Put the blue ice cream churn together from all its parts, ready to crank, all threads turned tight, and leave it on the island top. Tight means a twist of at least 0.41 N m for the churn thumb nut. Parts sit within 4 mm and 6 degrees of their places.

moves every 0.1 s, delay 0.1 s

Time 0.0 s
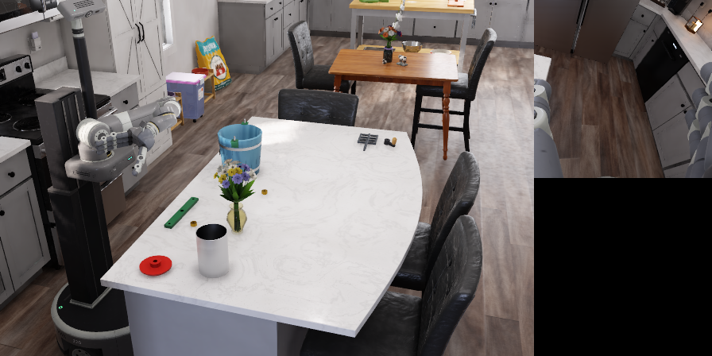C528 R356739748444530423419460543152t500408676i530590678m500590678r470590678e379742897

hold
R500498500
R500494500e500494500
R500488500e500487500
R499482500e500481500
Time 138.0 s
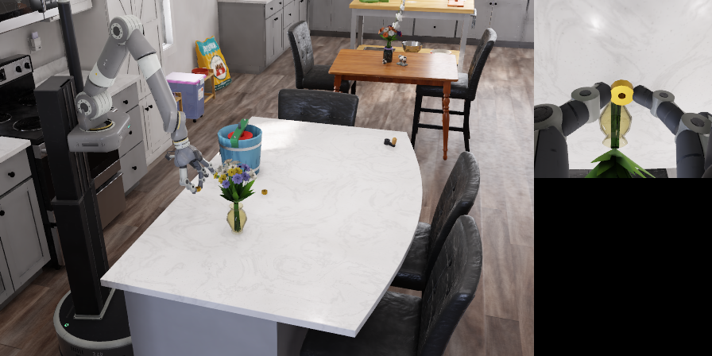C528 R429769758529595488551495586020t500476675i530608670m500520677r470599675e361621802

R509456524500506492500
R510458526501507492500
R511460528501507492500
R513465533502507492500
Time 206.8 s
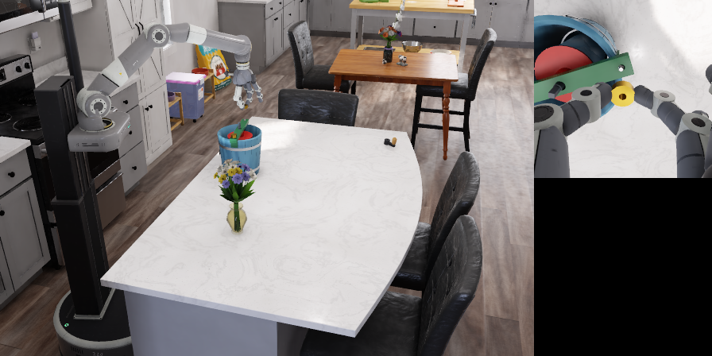C528 R473739895500600500551500586020t500477675i530595677m500520677r470595676e384648858

hold
hold
hold
R500507499
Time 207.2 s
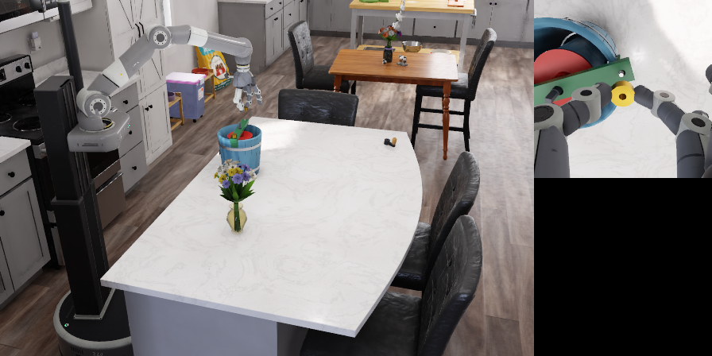C528 R473740895500600500551500586020t500477675i530595677m500520677r470595676e384648858

R499515498
R499520499
R499520500
R499515500
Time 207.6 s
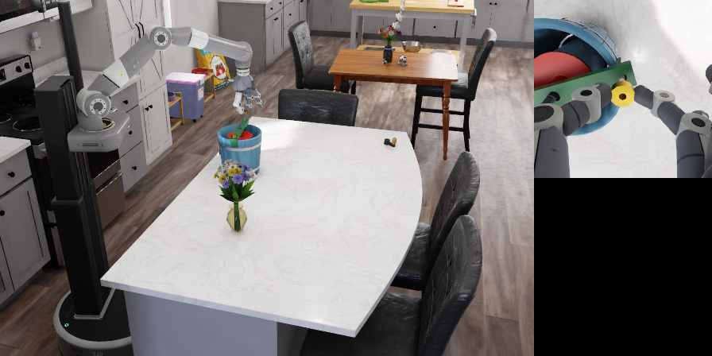C528 R472747895500600500551500586020t500477675i530595677m500520677r470595676e385649859

R500509500
R500506500
R500505500
R500503500
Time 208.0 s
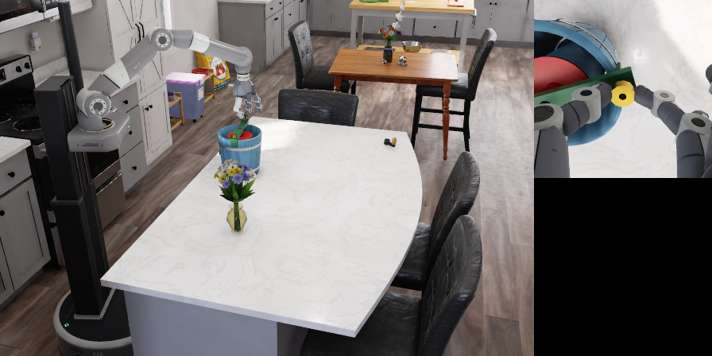C528 R472751895500600500551500586020t500476675i530595677m500520677r470595676e386650859

hold
hold
R500502500500520500500t500511497m500486495
R500502500500541500500e495502512
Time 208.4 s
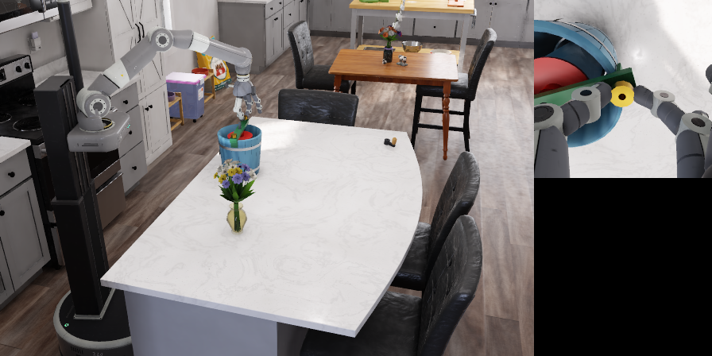C528 R472751895500600500561500580020t500476675i530595677m500520677r470595676e385650860

R500501500500548500500t500510497m500487496
R500502500500549500500
R500502500500549500500
R500501500500549500500t500509497
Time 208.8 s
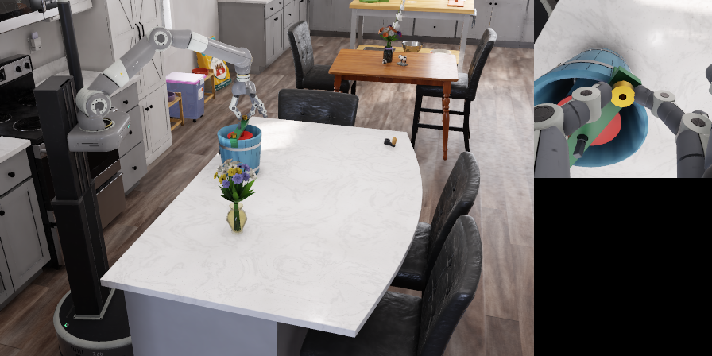C528 R472751895500600500598500519021t500477675i530595677m500521677r470595676e383652865

R499502500500549500500e494506515
R499502500500548500500
R499501500500548500500
R499502500500549500500t500507498m500490497
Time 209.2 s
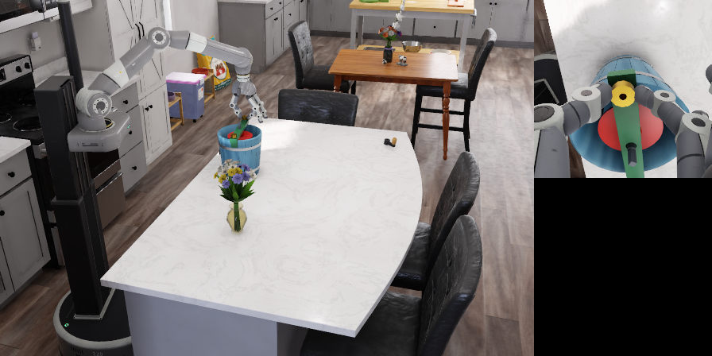C528 R473751895501600500585499448021t500477675i530595677m500521677r470595676e380654871

R499502500500549501500t500502499m500497499
R499501500500544501500t500499500m500501500
R499499500500520500500t500498500m500502500
R499497500500492500500t500497500m500503500
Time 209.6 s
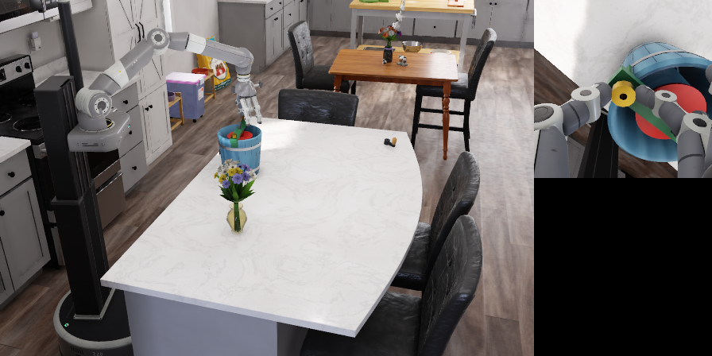C528 R473751895500600499545499411024t500475675i530595677m500523678r470595676e379656875

R499497499500468500500t500497500
R500498499500453500500e503493490
R500500500500447500500t500498500i500511494m500501500r500511494
R500500500500446500500i500517491m500501500r500516491
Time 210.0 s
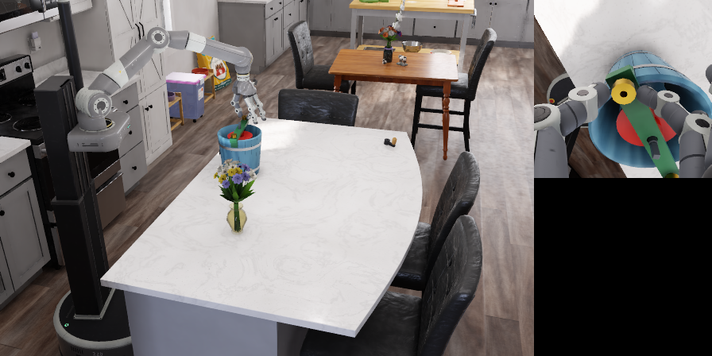C528 R472751895501600500589499454029t500473675i530597676m500525678r470597675e381654871

R500499500500447500500i500519488m500501500r500517490
R500499499500447500500t500499500i500514491m500501500r500514491
R499500499500447501500i500510492r500511492
R500500500500446501500i500511491r500509493
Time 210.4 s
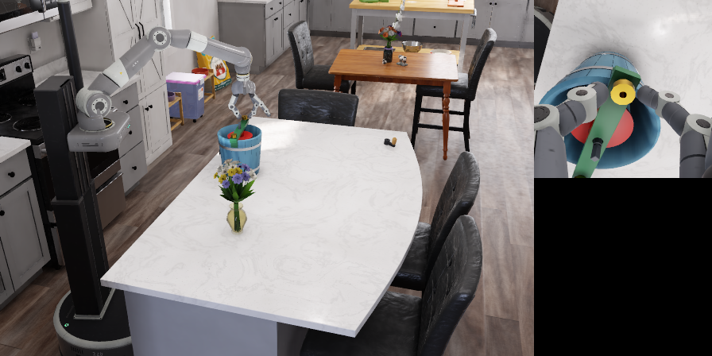C528 R472751895500600500594500534031t500472676i530616665m500526678r470616663e383651864

R500500500500446500500r500507495
R500500499500447500500i500504496m500501500r500505496e504498489
R500500499500447500500i500502498
R500500500500447500500i500502498r500501499
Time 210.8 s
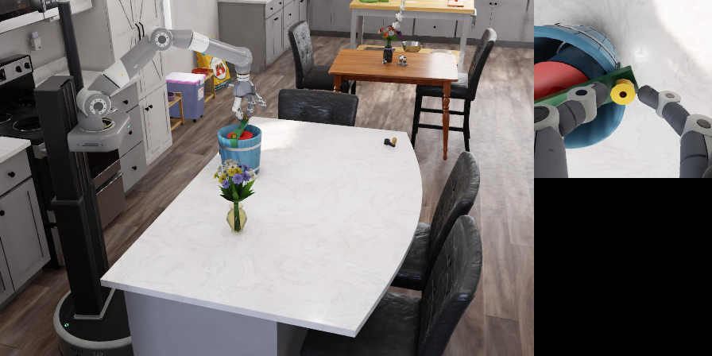C528 R472751895500600500539500592032t500471676i530622660m500527678r470623658e386650858

R500499500500447500500i500504496
R500499500500447500500
R500500500500447500500
R500500500500447501500t500503500i500503497m500496500
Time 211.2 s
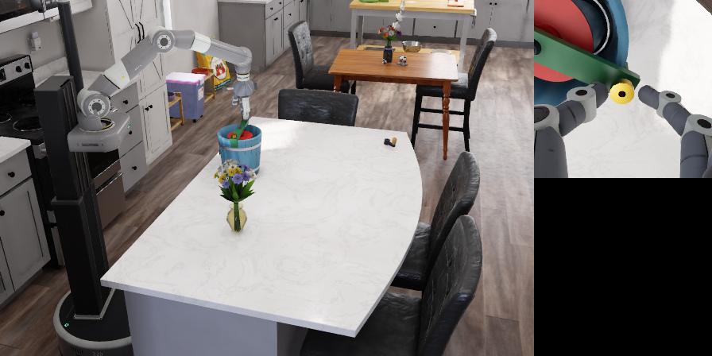C528 R472750895500600500459500591032t500471676i530622660m500527678r470625657e388649853

R500500500500447501500t500504500
R501500499500450500500t500504500i500503497m500496500e504501493
R500500500500462500500t500499500m500496500
R499500501500475500500t500501500m500499500
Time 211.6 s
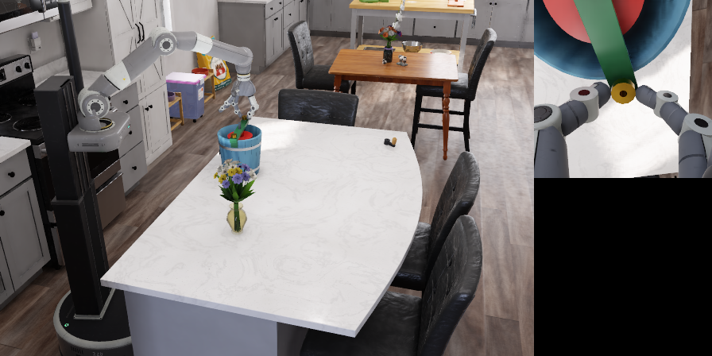C528 R473750894500600500409500542026t500474676i530621660m500523678r470625657e391650849

R500500500500486500500t500504499i500502498m500494498r500497502
R500500499500496500500t500509498i500498501m500489496r500493506
R500500500500518500500t500510497i500494505m500486495r500492506
R500500500500541500500i500493505r500492506
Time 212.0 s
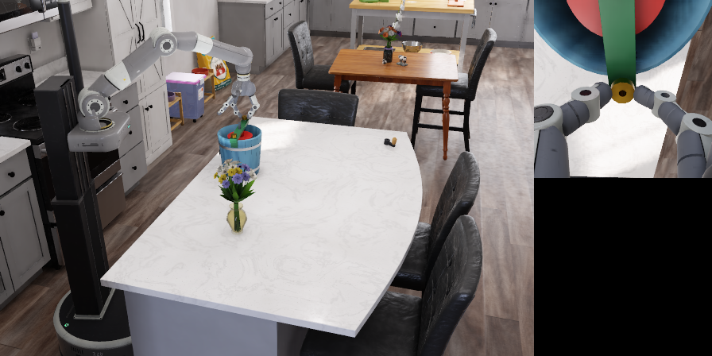C528 R473751895500600500408500540021t500476675i530615665m500521677r470619662e391650849

R499500500500551500500i500495504r500492506
R499500500500553500500i500496503m500487496r500492505
R499500500500553500500i500494504r500492505
R499500500500553500500i500497502r500492505
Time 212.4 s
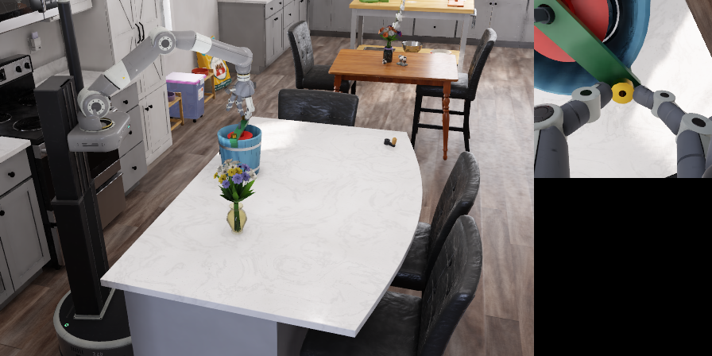C528 R473751895500600500465500594021t500476675i530609669m500521677r470609668e389650853

R499500500500552500500r500492505
R499500500500552500500t500509497i500499501r500492504e493500514
R499500500500552500500r500492504
R499500500500552500500r500493504
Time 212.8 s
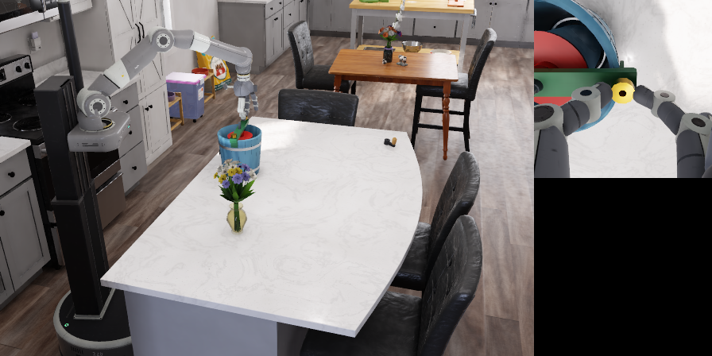C528 R473751894500600500543500590021t500476675i530607671m500521677r470599674e386650859

R499500500500553500500i500501499
R499500501500553500500
R499500501500552500500i500500499
R499500501500552500500i500497502
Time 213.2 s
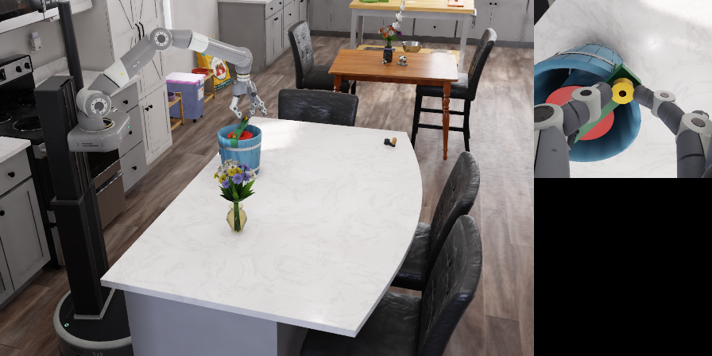C528 R473751894500600500595500532021t500476675i530607671m500521677r470595677e383651864

R499500501500552500500i500494503e493505516
R499499501500552500500
R499499501500552500500
R500500501500552500500t500507498i500498501m500489496
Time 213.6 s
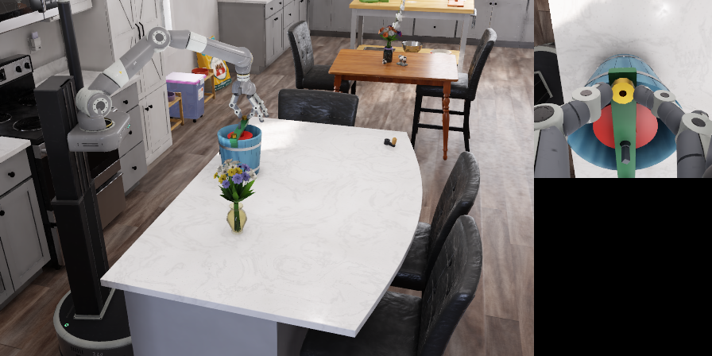C528 R472751894500600500589500454021t500477675i530601674m500521678r470595677e381653870

R500500501500552500500t500502500i500501500m500496499
R500499501500549499500t500499500m500501500
R500500501500525500500t500498500m500502500
R500501501500495500500t500497500m500503500
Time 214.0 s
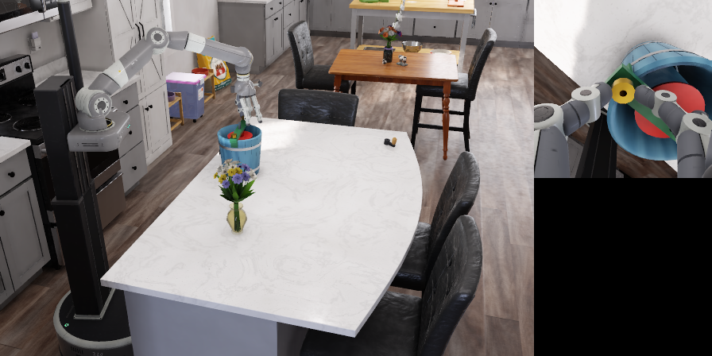C528 R472750895500600500545500411025t500476676i530602673m500524678r470595677e379656875

R500501499500470500500t500497500
R500500499500454500500e503494490
R500499499500447500500t500498500i500507495m500501500r500510495
R500500499500446500500i500512492m500501500r500517491
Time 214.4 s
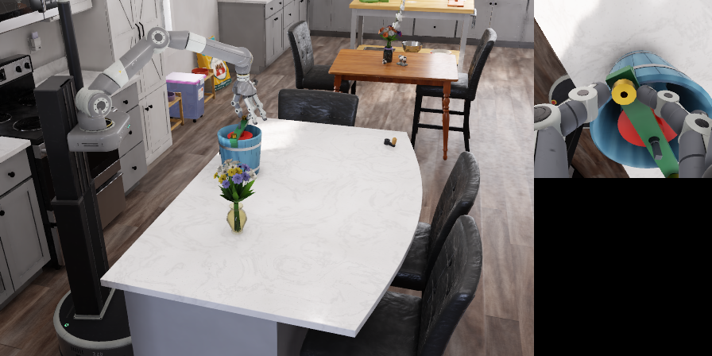C528 R472751895500600500588499452029t500473676i530603673m500525678r470597676e381654871

R500500500500446500500i500513491m500501500r500517490
R500499500500447500500t500499500i500513491m500501500r500514491
R500499500500447500500i500510492r500511491
R500500500500446500500t500499500i500507494r500510492
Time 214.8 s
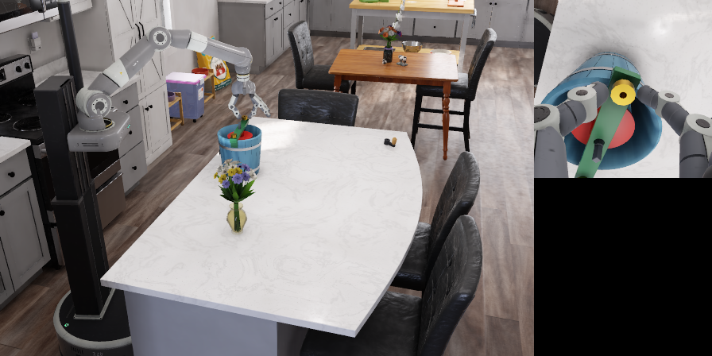C528 R473751895501600500595499532031t500472676i530621661m500526678r470617664e383651864

R500500499500446501500i500503497r500507494e505499489
R500500499500447501500i500505496r500505496
R500500500500447500500
R500500500500447500500i500505496
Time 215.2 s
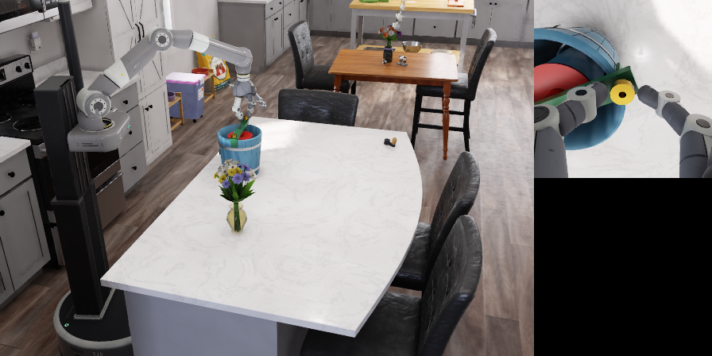C528 R473751895500600500541500591032t500471676i530623659m500527678r470625657e386650859

R500500499500447500500i500502498
R500500499500447500500
R500499500500446500500i500501499
R500499500500446500500t500503500m500496500
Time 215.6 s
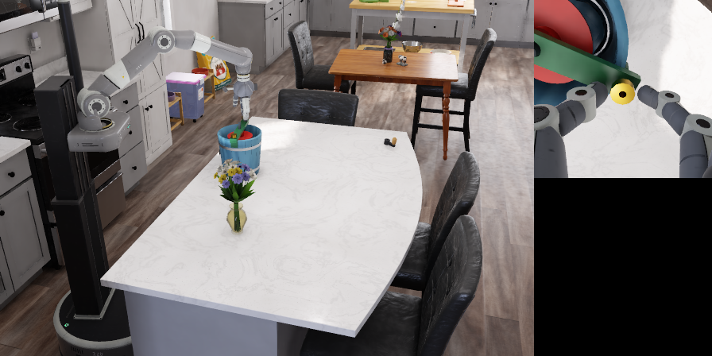C528 R473751894500600500461500592032t500471676i530623659m500527678r470625657e389650853

R500500500500448500500t500505500m500495500
R500500500500450500500m500495500
R500500500500460500500t500505500m500495500
R499500500500473500500t500501500m500497499
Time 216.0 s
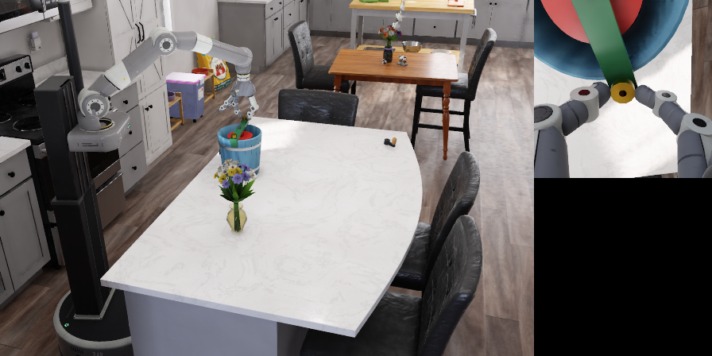C528 R473751895500600500409500542025t500475676i530623659m500523679r470625657e391650848

R499500500500485500500t500504498i500500499m500492497r500498502
R500500500500494500500t500508497i500496503m500487495r500494505
Rt500509497i500492506m500486495r500491508
Rt500509497i500493505m500486495r500492507
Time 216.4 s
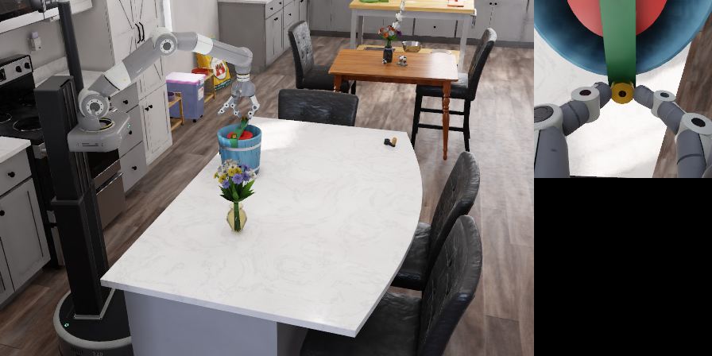C528 R472751894500600500404500529022t500476675i530614666m500521678r470619662e391650847

Ri500496503r500492506
Rt500509497i500499501r500492506
hold
hold
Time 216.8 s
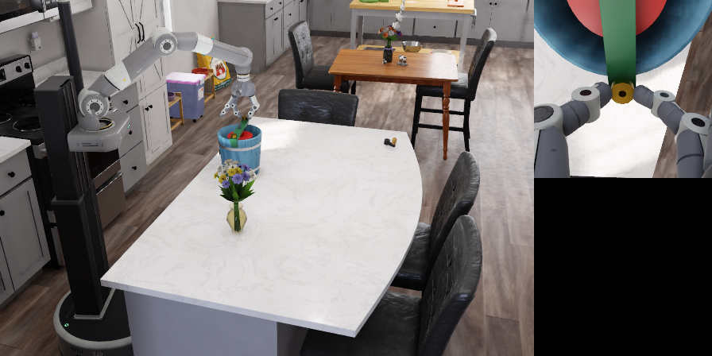C528 R472751894500600500404500529021t500476675i530608670m500521678r470609670e391650847

hold
R500499500
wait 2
R500499500500522500500i500499500r500499500e497500508
R500499500500544500500
R500499500500552500500
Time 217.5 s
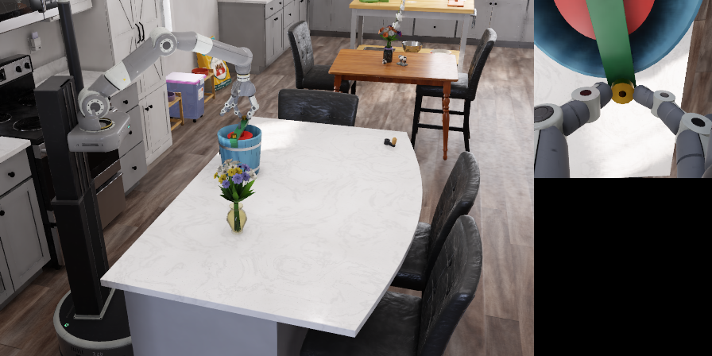C528 R472751895500600500419500558021t500476675i530607670m500521678r470607671e390650850

R500499500500553500500i500495503r500495503
R500499500500553500500i500493504r500493504
R500499500500552500500
R500498500500552500500
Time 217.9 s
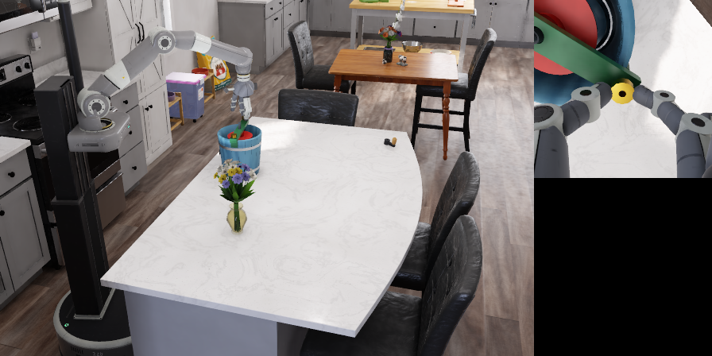C528 R473751895500600500486500599021t500476675i530602674m500521678r470601674e388650854

R499499500500553500500i500497501r500497501e493500514
R499499500500553500500
R499498500500552500500i500497501r500497501
R499499500500552500500i500496502r500496501
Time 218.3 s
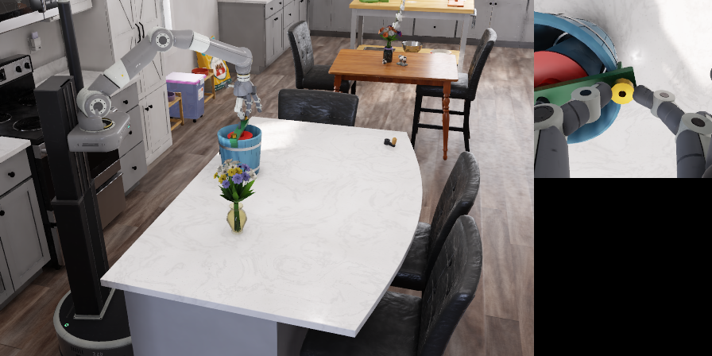C528 R473751894500600500562500578021t500476675i530598675m500521678r470598675e385650860

R499499500500552500500
R499498500500552500500
R499499500500552500500
R499499501500553500500e493504516
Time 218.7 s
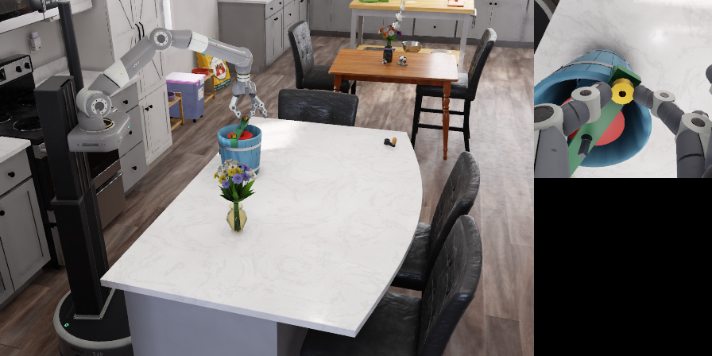C528 R473751894500600500599500510021t500476675i530595676m500521678r470594676e383652865

R499498501500553500500
R499498501500552500500
R499499501500552500500t500507498m500489496
R500499501500552500500t500502499m500496499
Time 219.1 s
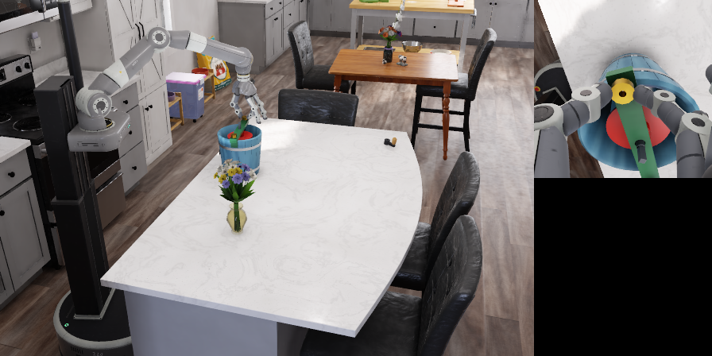C528 R473751894500600500576500435021t500476675i530595677m500521678r470595676e380654872

R500498501500547500500t500499500m500501500
R500498500500522500500t500497500m500502500
R500499499500493500500t500496500m500502499
R500500498500470500500m500501499e501497495
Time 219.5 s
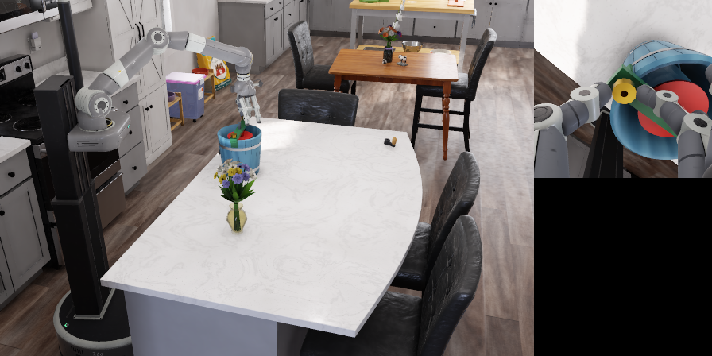C528 R473750895500600500550500413027t500474675i530595677m500524678r470595676e380655874

R500500499500456500500t500498500i500502499m500502500r500502499
R500500500500451500500t500499500i500516491r500514493
R500500499500450500500t500499500i500517491r500517491
R500500499500450500500i500516490m500501500r500520488
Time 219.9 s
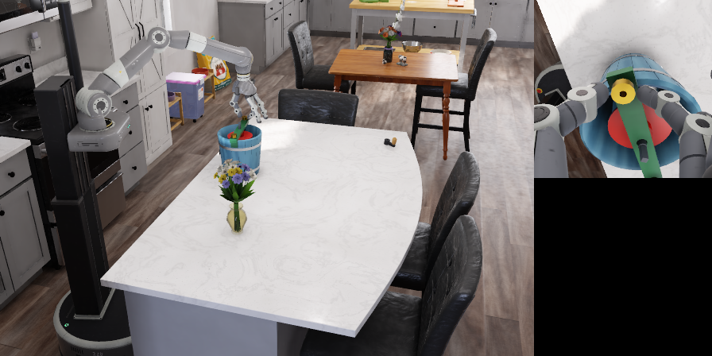C528 R473751894500600500594500467031t500472676i530607670m500526678r470606670e381653869

R500499500500450500500i500514490r500517488
R500500500500450500500i500511491
R500500499500451500500i500509493r500507494
R500499499500451500500
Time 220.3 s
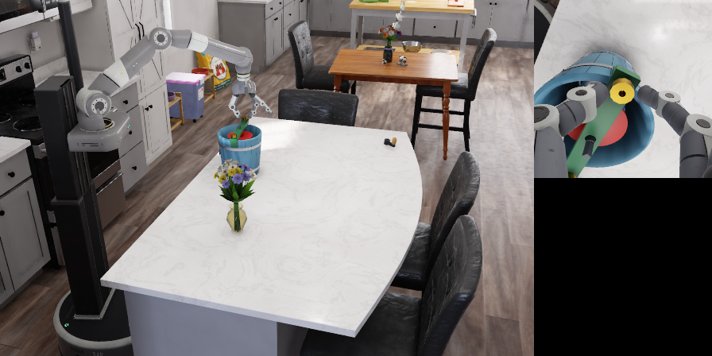C528 R473750894500600500591500542032t500471676i530620661m500527678r470622659e384651863

R500499500500450500500i500505496
R500500500500451500500i500504496
R500500500500451500500i500502498e504499491
R500500499500451500500
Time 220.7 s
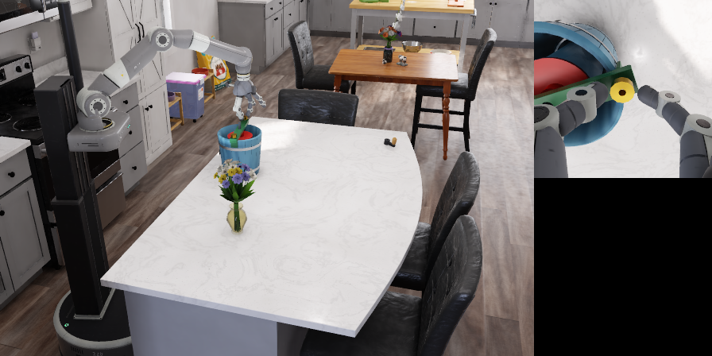C528 R473750894500600500537500593032t500471676i530624657m500527678r470624657e386650858

R499500500500450500500
R500500499500450500500
R500500500500451500500
R500499500500451500500
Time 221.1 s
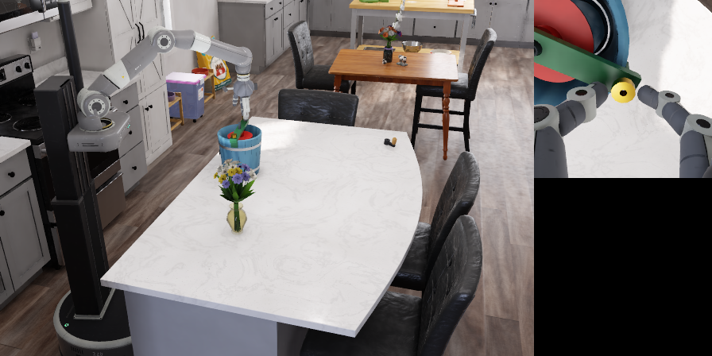C528 R473750894500600500462500593032t500471676i530625657m500527678r470624657e389649853

R500499500500451500500t500504500m500496500
R500500500500451501500m500495500
R500500500500453501500t500504500m500495500
R500500500500463500500t500504500m500495500
